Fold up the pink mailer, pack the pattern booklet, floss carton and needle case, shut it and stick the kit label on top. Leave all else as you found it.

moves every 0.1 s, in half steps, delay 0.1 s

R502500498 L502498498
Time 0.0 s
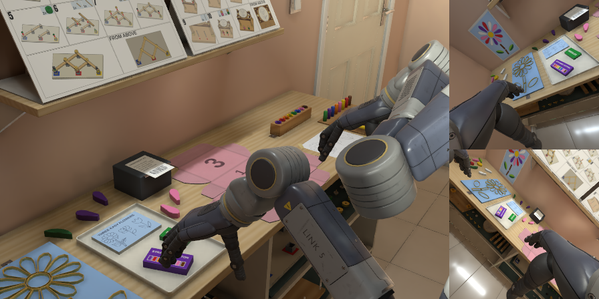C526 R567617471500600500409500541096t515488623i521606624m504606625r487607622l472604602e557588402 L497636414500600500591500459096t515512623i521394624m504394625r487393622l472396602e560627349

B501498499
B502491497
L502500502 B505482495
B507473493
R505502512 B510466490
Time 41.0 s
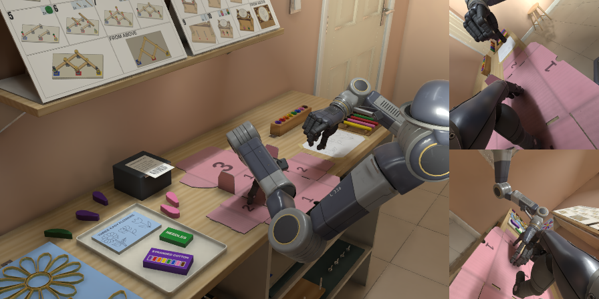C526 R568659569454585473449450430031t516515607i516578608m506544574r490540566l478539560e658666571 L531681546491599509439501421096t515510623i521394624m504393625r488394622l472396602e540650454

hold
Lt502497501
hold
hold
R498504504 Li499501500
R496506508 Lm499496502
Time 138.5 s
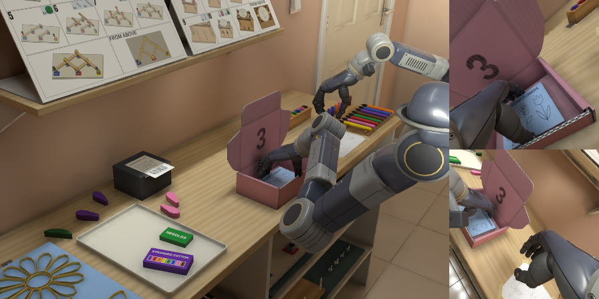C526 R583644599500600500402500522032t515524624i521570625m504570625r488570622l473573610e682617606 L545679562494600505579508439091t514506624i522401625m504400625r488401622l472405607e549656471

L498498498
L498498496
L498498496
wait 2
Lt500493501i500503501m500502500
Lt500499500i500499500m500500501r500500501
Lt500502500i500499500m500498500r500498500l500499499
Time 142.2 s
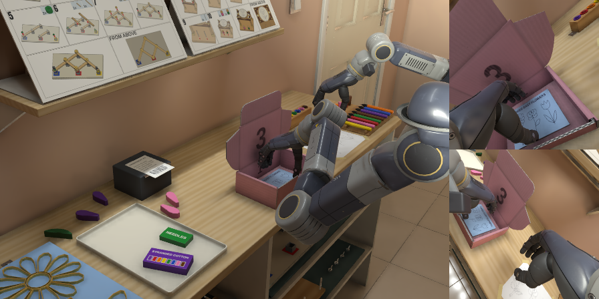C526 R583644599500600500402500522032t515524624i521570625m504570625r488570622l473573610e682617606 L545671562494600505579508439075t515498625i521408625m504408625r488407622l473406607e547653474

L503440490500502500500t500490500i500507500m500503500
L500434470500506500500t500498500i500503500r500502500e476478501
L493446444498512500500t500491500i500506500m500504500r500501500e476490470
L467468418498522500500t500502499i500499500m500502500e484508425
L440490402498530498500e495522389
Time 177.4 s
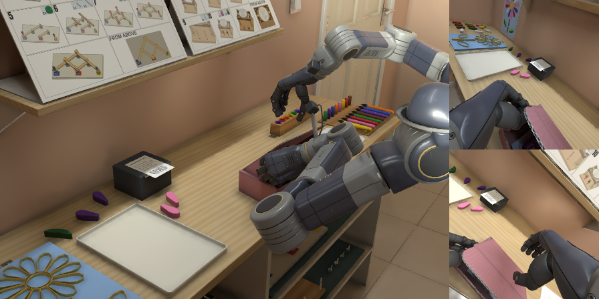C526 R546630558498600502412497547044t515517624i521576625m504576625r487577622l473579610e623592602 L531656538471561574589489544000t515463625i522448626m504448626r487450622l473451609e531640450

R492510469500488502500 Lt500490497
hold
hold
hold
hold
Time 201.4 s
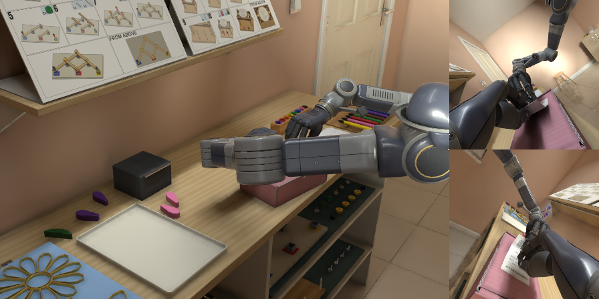C526 R556660566465588469433453442000t515544623i521554625m504550625r487551622l472553610e665642599 L541661556546577543443563447000t514457623i521448625m504446625r488451620l472449610e521608456

hold
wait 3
R500498498
hold
hold
R496504494 L502500498500500502500t500490496i499509496
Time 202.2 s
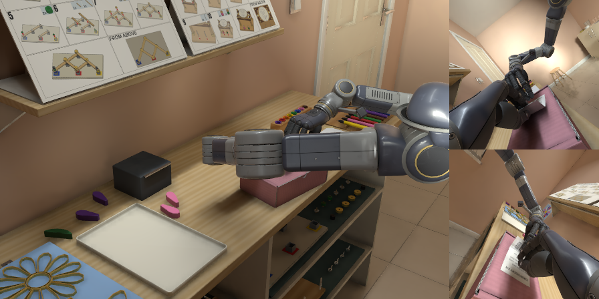C526 R556660566465588469433453442000t515544623i521554625m504550625r487551622l472553610e665642599 L541661556545579542442562446000t514457623i521447625m504445625r488451620l472449610e521607457

R493512488 L504500500t500497499i500503499m500502499
R491516487 L504500500498500502500t500501500i500499500m500499500r500499500l500499500
R493516490 L504500500496500502500t500502500i500498500m500498500r500498500l500497500
R496514494 L504502500498500504500t500504500i500497500m500497500r500496500l500496500
R498514498 L506500500498500504500t500505500i500496500m500496500r500495500l500495500
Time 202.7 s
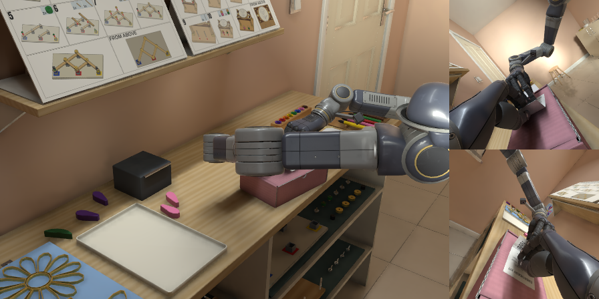C526 R554664564465588469433453442000t515545623i521554625m504550625r487551622l472553610e663644598 L541661557543581540441559445000t514457623i521445625m504443625r488449620l472446610e521606457

R500514498 L504498500t500514501i500490500m500491500r500491500l500486500
R500516498t501516493i499490496m500495497 L502500502498500502500t501516501m500493500r500490501
R500516498t503528485i498482492m501491495 Lt501516502r500490501
Rt505535478i498477489m501488493 L500500500t501513501
Rt506533479m501488494 Lt501507501
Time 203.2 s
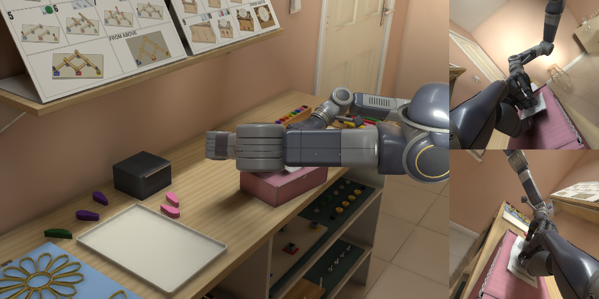C526 R553666564464588469434452443000t514550622i519556626m505551624r487551622l472553610e663645597 L542662557542582539440557444026t515476624i521435625m504435625r488435621l472433610e521605458

R502512498500500498500
L500498496t501502501r500499500
L493500490t501500501
L483500483t502499500
L477498477t502500500
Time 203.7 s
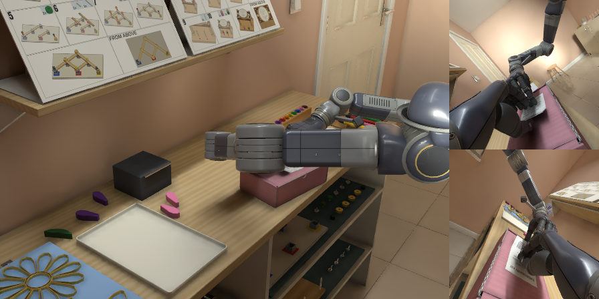C526 R554666564463588469434452443000t515551621i521556626m506552625r487551622l472553610e663645597 L541662556542582539440557445025t515474625i521435625m504435625r488434621l472432610e521605457

Rt504528482i498479490m499488494 L475494474t501500500
Rt503520488i499483493m499490496 L475482476
Rt502512493i499488496m499493498 L483474485t499498500
Rt501503497i498495498m500496499 L492482494t499497500
Rt500494501i498500500m500498500
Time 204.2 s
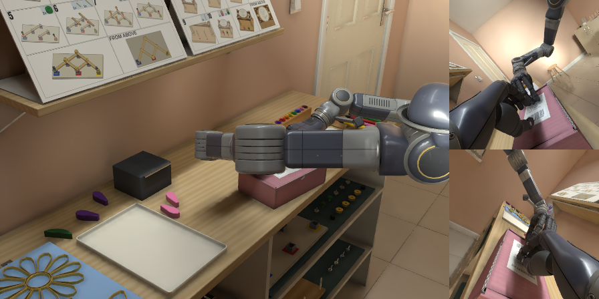C526 R554666563463588469434452442000t514551621i523554626m503552625r487551622l472553610e663645597 L536658551542582539440557444023t515473625i521435625m504435625r488434621l472432610e520602453

Rt500494501i499500500m500498500
hold
Rt500497501 L502500500t500496500i500504500m500503500r500504500l500505500
Rt501505498i499495498m501496499 L512506503496498504500t500495500m500504500r500505500l500506500
Rt503519491i499487494m501492496 L524510505491496510500t500495500i500505500m500504500l500506500
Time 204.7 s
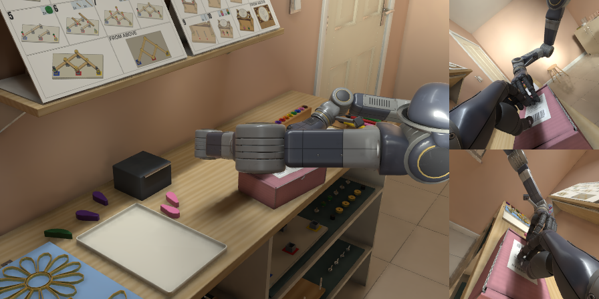C526 R554666563463588469434452442000t514548621i522554626m504552625r487551622l472553610e663645597 L537659551540584538439555442015t515468625i521438625m504438625r488438621l472437610e520602453

Rt505532481i498480490m501488494 L528512506489496511500t500495500i500505500m500504500r500505500l500506500
Rt506531481i497480490m501487494 L526514506491496510500t500495500i500505500m500504500r500505500l500506500
Rt506529482 L520518505494496506500t500495500i500505500m500504500r500505500l500506500
Rt508527483i500480490 L512522505t500495500i500505500m500504500r500505500l500505499
L508524504t500495500i500505500m500504500r500505500
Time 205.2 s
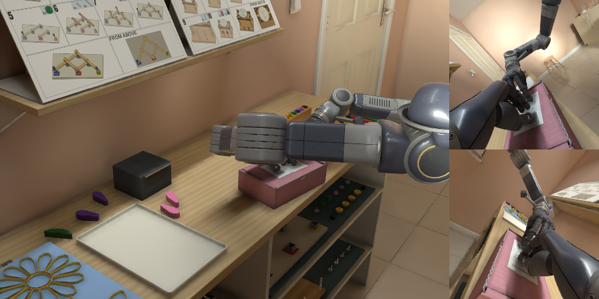C526 R554666563463588469434452442000t512556618i521552624m501553625r487551622l472553610e663645597 L542664553534588534438548438000t516459624i521445626m504444625r488445622l472446609e520599454

Rt508525484 L504524502500500502500t499495500i500505500m500504500r500505500
R506510508t507522486i499483492m504488495 L496520496m500504500
R513510515t505514491i500487495m504490496 L489514489t499500500i500506498m500501500
R517510517t504506495i501491497m503491496e514496501 L483512485t501489495i499514495m500504498
R517508515t501498500i501496500m502492497 L481510481t503477487i498523490m501508495
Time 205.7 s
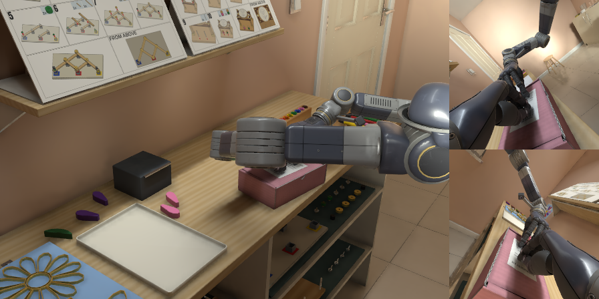C526 R556666565463588469434452443000t515557618i524551625m504555627r487551622l472553610e665645596 L541666551534588534438548438000t516450622i522443627m504446625r488449622l472447609e520600454

R517508515t499490503i498502502m501494498 L481508481t505468480i497528487m501512494
R517504515t499490503i499502502 L481504481
R517492513 L483490483
R515476513t498493502 L485476485
R513466511t498494501i500502500m500497498 L491464487t506470480
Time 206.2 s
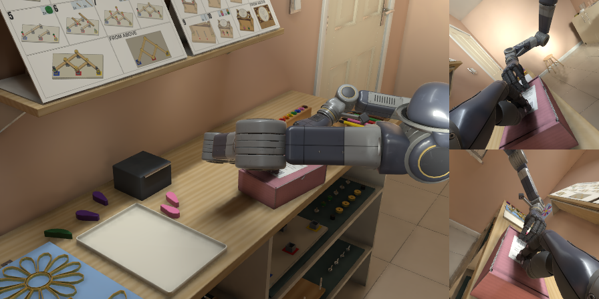C526 R559663569464588469433453443000t514550619i523552626m504551626r487551622l472553610e669644597 L536664547533588533438547438000t514448621i522447626m505447625r488449622l472447609e520598450

R514466507i501502500 L493466488
R510478501i501503501 L496480492
Rt498495501
R500500500t497495501i501504501 Lt506473483i497523489m500510495
Lt504480488i498518492m500507497
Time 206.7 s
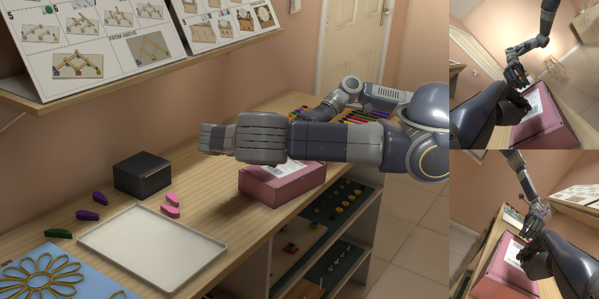C526 R561659570464588469433453443000t515548618i524554627m504550625r487551622l472553610e670642598 L535659546533588533438547437000t514448621i522447626m504447625r488449622l472447609e521596449

Lt502488493i499514495m500504498
Rt497496501 Lt502496497i502510497m500502499
Lt502504500i506506499m500499501
L504498496t500505500i500503499e500494506
hold
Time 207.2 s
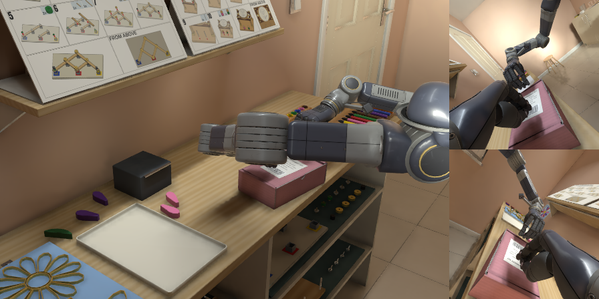C526 R561659570464588469433453443000t515547618i524553627m504549625r487551622l472553610e670642598 L535659546533588533438547437000t514454622i523447626m503447626r488449622l472447609e521595449

L502500498
Lm500500499
hold
Lm500501499e500512496
Re500494504 Le499534490
Le499546484
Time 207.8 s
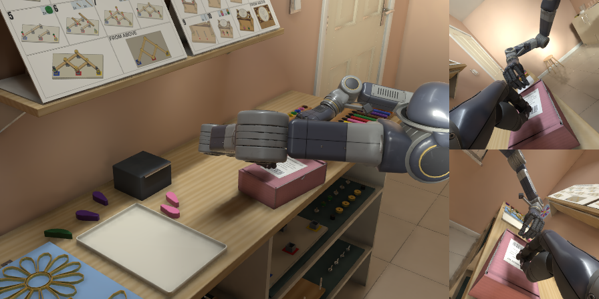C526 R561659570464588469433453443000t515547618i524553627m504549625r487551622l472553610e670642598 L535659546533588533438547437000t513457622i522450625m503447625r488449622l472447609e521598447

Re498500502 Le501550484
Le503552488
R510492501502502498500t497496502i501506501m500501500r500501500l500501500 L499492490498496500500t501499500i500498501r500499500l500500501e505540480
R537476510504512494500t497488503i502508501m500508501r500508501l499507501 L488474463494488504500t501508501i501491502m500494500r499492501l499493501e507496454
R567454516507520490500t497476503i501518503m500516501r500515500l499514501 L480454437492480508500t501520501i501481502m500484501r500485501l499484501e513456425
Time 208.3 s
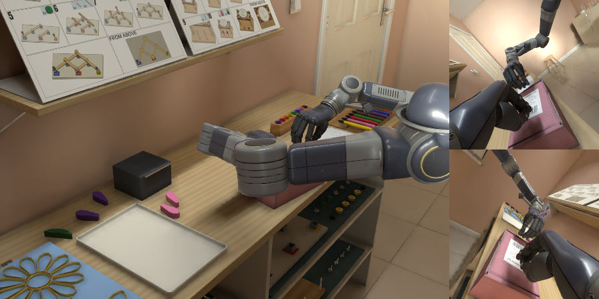C526 R563658571465589471431454443000t515547618i524554627m504550625r487552622l472553610e674640599 L534658544532589533439546435000t513457622i523449626m503447625r488449622l472446609e522606439

R589438521507526488500t497471502i501521502m500519500r500518500l499518500 L475438414489474509500t501525501i501476501m501481500r500481500l500480500
R599430524507528486500t500480501i500518500m500515499l501516499e593442494 L472430402485470509500i500480500m501485500r501487499
R601430526509530485500t501490501i499511499m500511500r500510500l501511499 L470428400485470509500i498491499r500490499l501491499
R595434526509530485500i498507498l501506499 L469434408486472507500t500503501i498498499m500497500e555440417
R579446521507524486500t501500501i497501498 L474446424488476507500t500500501i499501499e548470435
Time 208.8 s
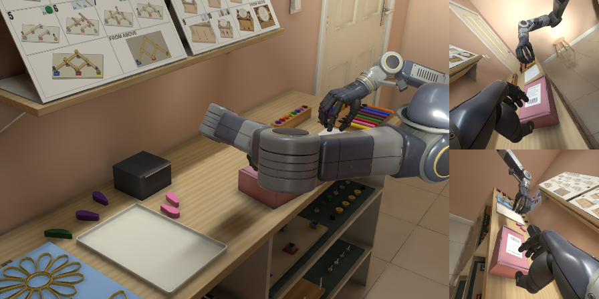C526 R588641578470595487414467461042t512517622i524576628m504573625r487572622l472575610e700625595 L525641519516595528455532416042t514482623i522424627m504426625r488427621l472425609e533586413

R555460515505516488500t501501501i498498498 L481462445490482505500e535488456
R528480508500508494500t501501501 L490482471i500501499
Rt501501501 L496494492t501499500i499501499
Rt501501501i499500500 L500498500500500500500
hold
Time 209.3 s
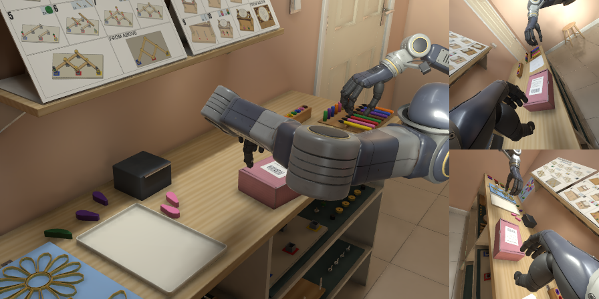C526 R598634581475597492408474470042t514518623i522575626m504574625r487574622l473577609e706620592 L521634509510597524464526410041t515481624i521426625m504426625r487426621l472423609e538584407

R502498498t501501501i499499499 L504500498
hold
hold
hold
hold
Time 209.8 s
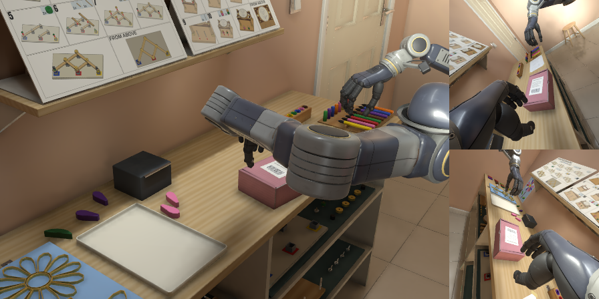C526 R598634581475597491408474470040t515519624i521574625m504574625r487574622l473577609e705620592 L521634509510597524464526410040t515481624i521426625m504426625r487426621l472423609e538584406

hold
hold
hold
hold
hold
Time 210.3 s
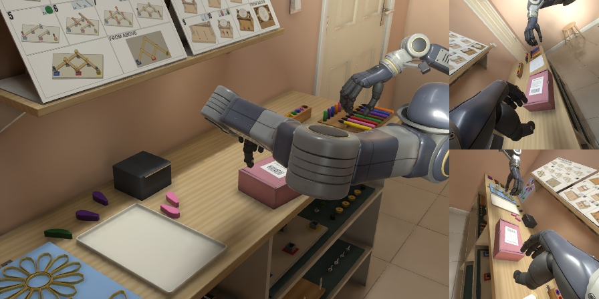C526 R598634581475597492408474470040t515519624i521574625m504574625r487574622l473577609e705620592 L521634509510597524464526410040t515481624i521426625m504426625r487426621l472423609e538584406

done
